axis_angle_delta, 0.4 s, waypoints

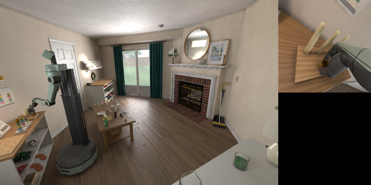R -34 -679 66, 0 0 -100, -2 -100 0, 13, tips 19 33 148, 21 78 150, 8 53 86, -14 49 76. Base. Camera 1353 1292 853, -94 -16 -29, -15 99 -4

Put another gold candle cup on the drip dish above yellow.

position: 0.3 0.1 3.2; gripper: 0.0; thumb: 0.1 1.5 -0.4; index: 0.2 -1.4 -0.4; middle: 0.0 0.0 -0.5; ring: 0.0 0.1 -0.4
base: 0.0 0.0 0.0
